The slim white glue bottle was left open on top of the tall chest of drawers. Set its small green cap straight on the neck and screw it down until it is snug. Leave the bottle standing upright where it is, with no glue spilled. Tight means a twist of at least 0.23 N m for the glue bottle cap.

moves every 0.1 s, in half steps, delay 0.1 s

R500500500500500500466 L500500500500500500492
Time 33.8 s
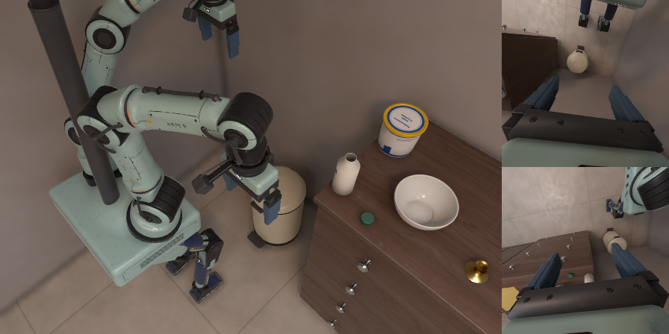C555 R493668341500600500431500572094e429635370 L474667458500600500431500572094e409645449

R510504503500494500500 L509508491496496499500
R527512507500484500500 L525518477490492501500
R551524514500470500500 L550536454476480501500
R574536519500458500500 L573550435462468501500
R591544526500448500500 L589560421447456501500
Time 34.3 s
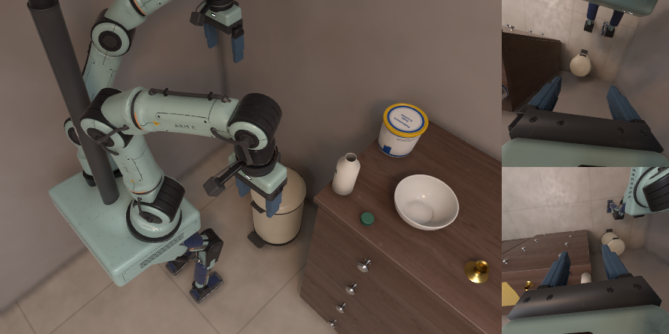C555 R498670343500600500424500565060e431635368 L478670453500600492426505567086e412646449

R603550529500442500500 L596562413437448502500
R607552530500438500500 L598560412431442501500
R611554530500436500500 L596556413427440503500
R611554532500434498500 L593552417425438501500
R611554532500434498500 L593548421425438501500
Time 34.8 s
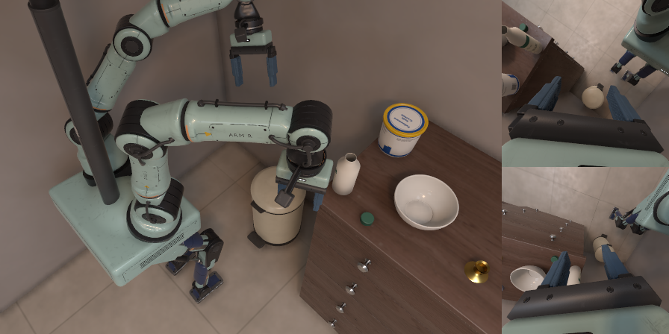C555 R520681349499600500403499526060e446637362 L498683435510586450407526526086e421653452

R607558532500436498500 L592546423425438501500
R607560530500436498500 L594544423427438501500
R603566527500436500500 L596548424427438501500
R601570527500436500500 L598550424427438501500
R595578526500436500500 L600556424429440501500e531528508
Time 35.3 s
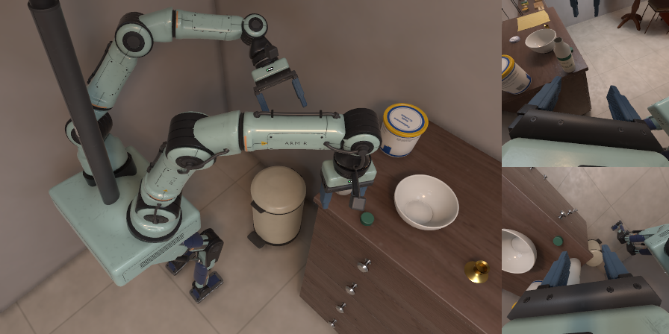C555 R543693355499600500402499478060e467644361 L518693418539551423408524469086e421654457

R593582526500436498500 L603560422433444502500
R584584525500438498500 L599564422445454501500
R572582519500442498500 L590566425462466501500
R555570515500454498500 L573558437478478501500
R537554511500466498500 L551544450
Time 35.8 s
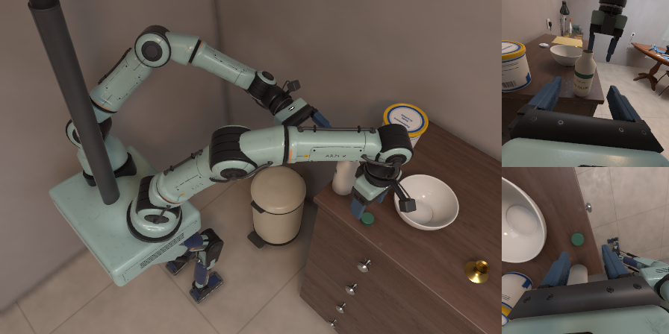C555 R561711360499600500422499437060e485655362 L539706402565519426424502434086e431664458

R521534507500480498500 L530528468
R512520503500488500500 L517514480
L509508491
R502504500
hold
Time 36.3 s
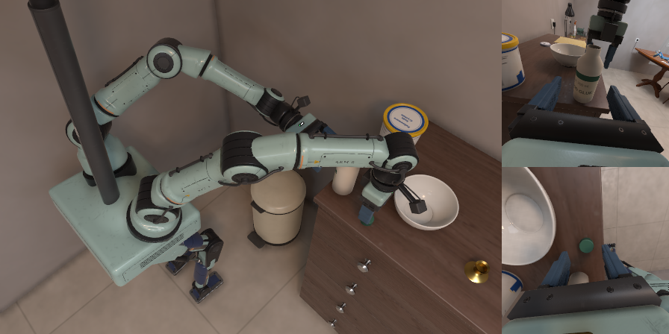C555 R565717361500600500431500428060e490660362 L545711397567518428427500432086e438671454

L500500498
R500500500
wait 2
R500502500 L502500498
R498512500 L510502487
R498524498 L522504471
R496538498 L536508452
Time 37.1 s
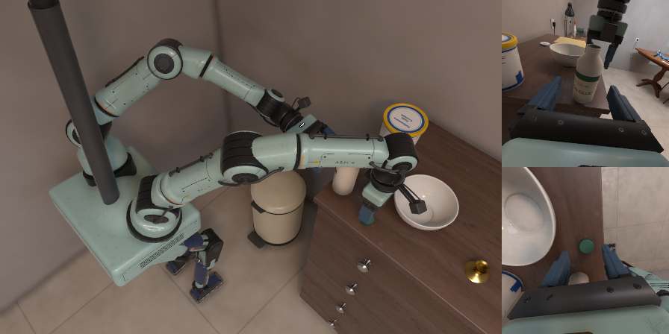C555 R565718361500600500431500428060e490660362 L545711396567518428427500432086e438672454

R496546498500498500500 L546512441
R496544499 L547514444
R498538500 L542512455
R500528500 L533508466
R500524500 L523506475
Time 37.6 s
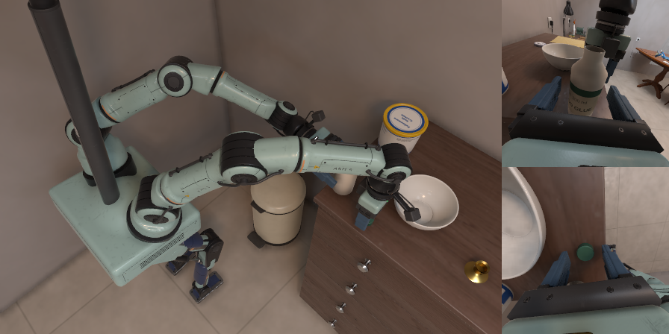C555 R564726361500600500431500427060e490660362 L554713385567518428427500432086e445680444

L514504486
R500508500
L500500498
R500500500
hold
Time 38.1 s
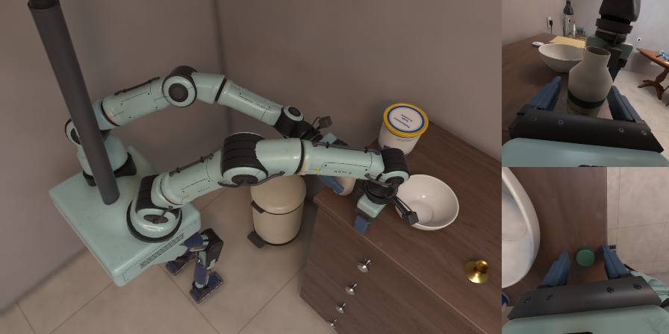C555 R564729361500600500431500427060e490660362 L557714382567518428427500432086e447684441

R500500500500500498460 L500500500500500500460
R500500500500500498460 L500500500500500500460
R500500500500500500460 L500500500500500500460
R500500500500500500490 L500500500500500500460
R500498500500500500490 L500500500500500500490
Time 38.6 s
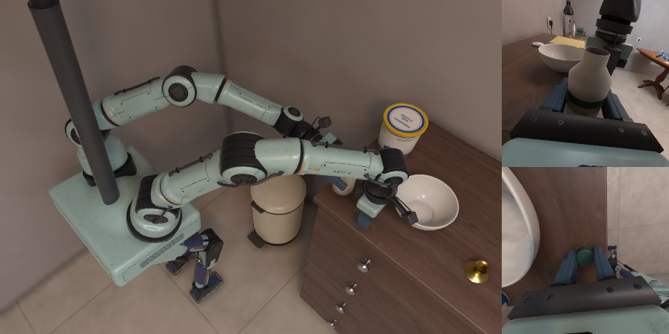C555 R564729361501600500431500427033e490660361 L557714382567518428427500432059e447684441

R500482500500498500490 L500500500500500500490
R500460500500494500500 L500500500500500500490
R500428500500490500500
R500404500500484500500
R500380500500482500500
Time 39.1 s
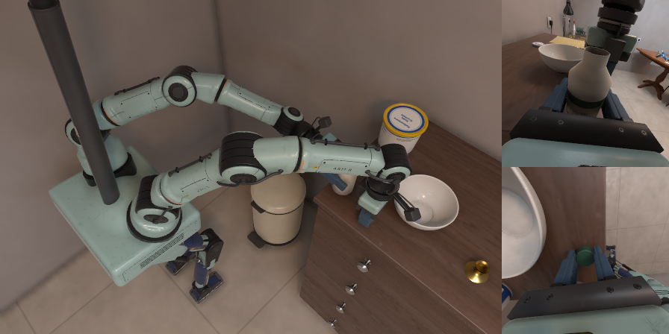C555 R564724361500600500433500425033e489659362 L557714382567518428427500432059e447684441

R498366504500478500500
R490364519500478500500
R479374540500478500500
R463408572500478502500
R451442599500478502500
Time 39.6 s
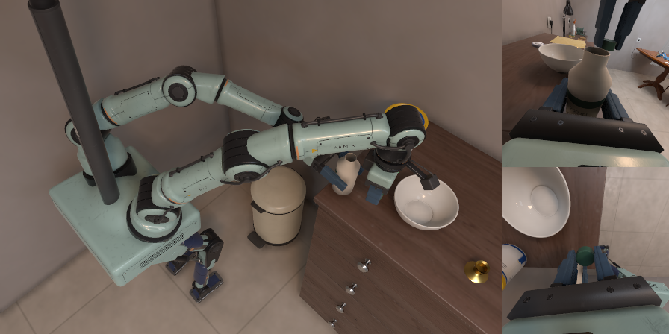C555 R563697363501600500445501416033e491660364 L557714382567518428427500432059e447684441

R446480608500480502500
R449498600500482500500
R462510574502486500500
R476510549
R487510527502496500500
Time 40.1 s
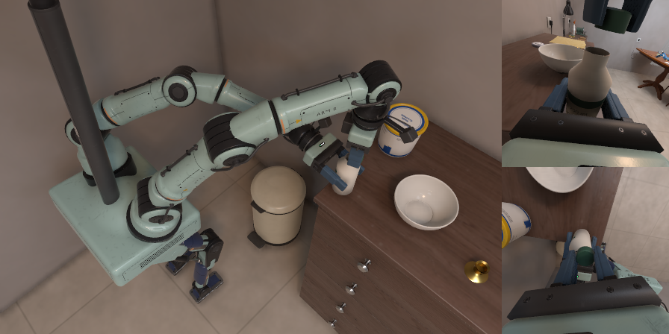C555 R553690383501600500458500409033e482652368 L557714382567518428427500432059e447684441

R494506515500498500500
hold
R500500502
hold
hold
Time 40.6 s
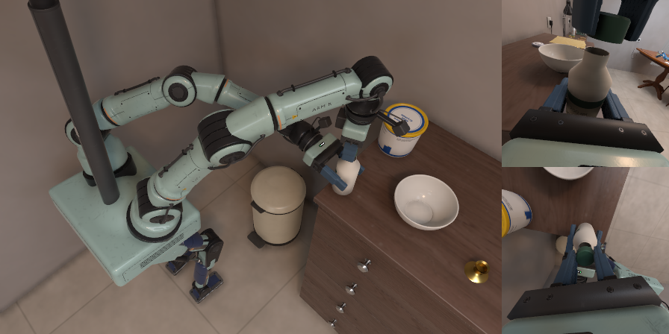C555 R551692387500600500460500408033e481651368 L557714382567518428427500432059e447684441

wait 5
R504504499
R506506497
R508510497
R506514497
R504514499
R502516500
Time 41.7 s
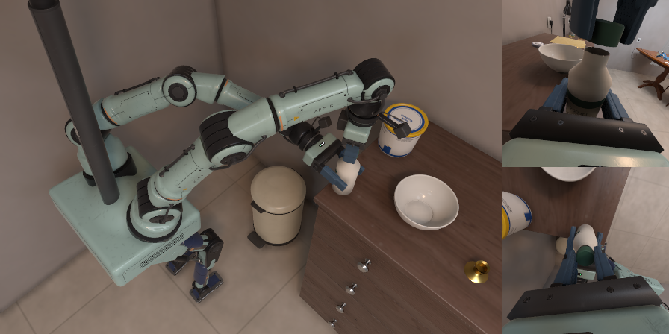C555 R552693387500600500460500408033e481651368 L557714382567518428427500432059e447684441

R500512500
R500514500
R500512500
R500514500
R500510500
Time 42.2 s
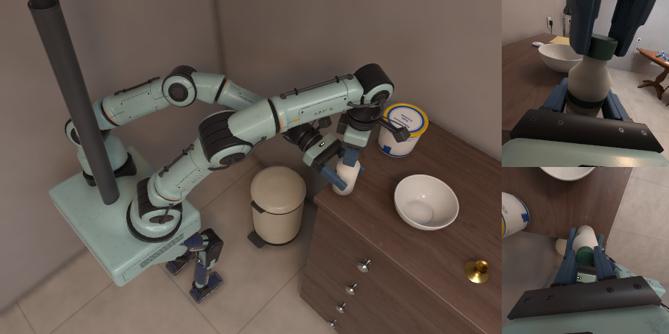C555 R553696386500600500460500408033e481651368 L557714382567518428427500432059e447684441

R500508500
hold
hold
R500506500500514500500
R500508500500536500500
R500508500500572500500
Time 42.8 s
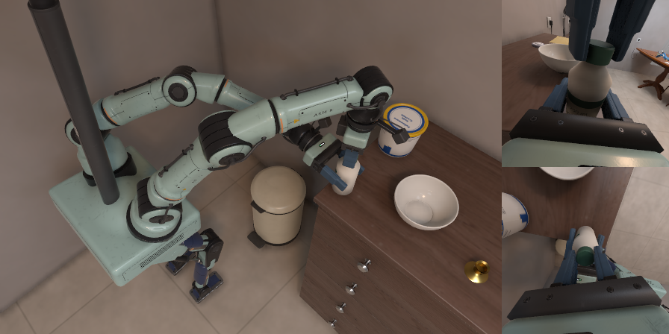C555 R553697387500600500459500409033e481651368 L557714382567518428427500432059e447684441

R500508500502602500500
R500508500502624500500
R500508500502632500500
R502508502500634502500
R502508500502636502500
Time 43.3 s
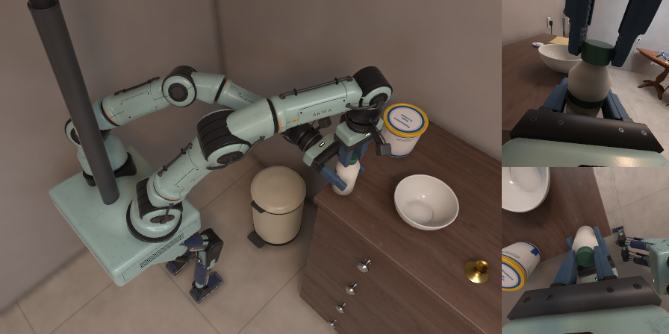C555 R552697386501600500410501457033e480650368 L557714382567517428427501432059e447684441

R502508500502636502500
R500508500502636500500
R502508500500634500500
R502506500500634500500
R502506500500634500500
